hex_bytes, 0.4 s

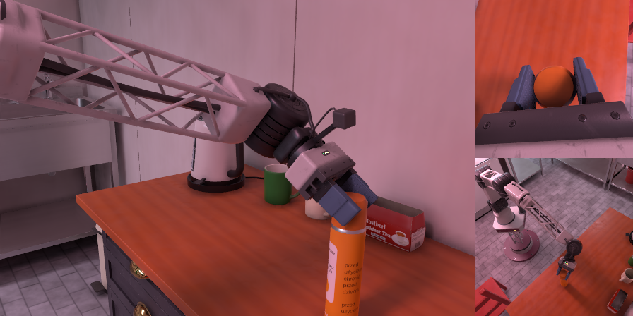R 177 254 607, 62 58 -53, -64 0 -76, 49. Camera 467, 0 28 96, 100 0 0

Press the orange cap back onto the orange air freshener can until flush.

8697FD7AD80780E80A8B0
